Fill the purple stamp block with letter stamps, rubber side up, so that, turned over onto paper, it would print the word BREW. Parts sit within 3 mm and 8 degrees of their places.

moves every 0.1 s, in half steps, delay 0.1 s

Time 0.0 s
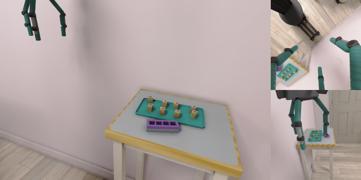C525 R412531421500600500407500537128e396432371

hold
B501500497
B504500490
B508500480
B512500469
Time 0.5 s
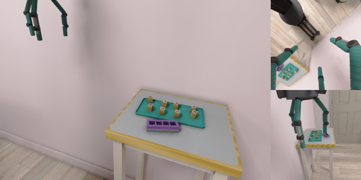C525 R416531421501600500408500539128e399432372

B516501459
B520502450
B524502442
B527503435
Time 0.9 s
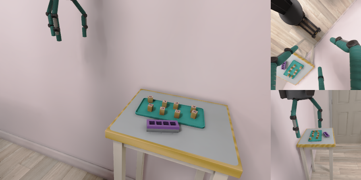C525 R439531422501600500415500552128e415432375

B529505430
B531508425
B532510421
B532511419
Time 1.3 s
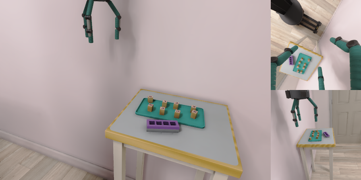C525 R472531418500600500428500570128e438432378

B532513419
B531516420
B529517422
B526517425
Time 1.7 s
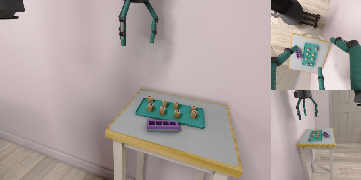C525 R503531407500600500447500585128e461432376

B523518431
B520517437
B517516443
B513514452
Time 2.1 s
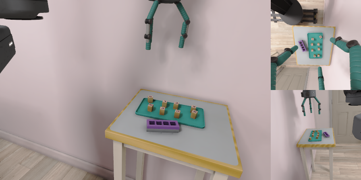C525 R523531394500600500465500594128e475432372

B511511461
B508509471
B504506481
B502503491
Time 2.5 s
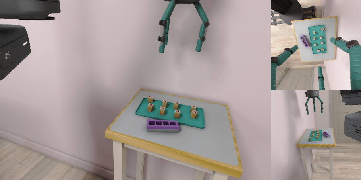C525 R531531386500600500474500596128e482432369

hold
hold
hold
hold
R496510501500504500460
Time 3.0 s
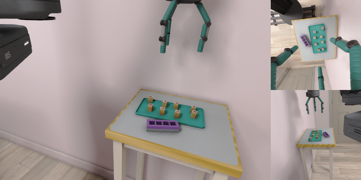C525 R531531386500600500474500597128e482432369

R491524504500512500460
R481554508500526500460
R472582512500540500460
R464598513500548500460
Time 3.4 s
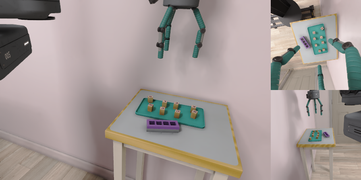C525 R529539387500600500487500599108e483434372

R462602514500552500460
R462604514500552500460
R464604513500550500460
R469598510500542498460
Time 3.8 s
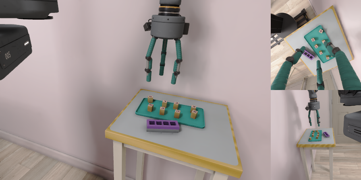C525 R521562390499600500525500597071e489443380

R477588507500532498500
R485564505502520500500
R495534503
R500514498
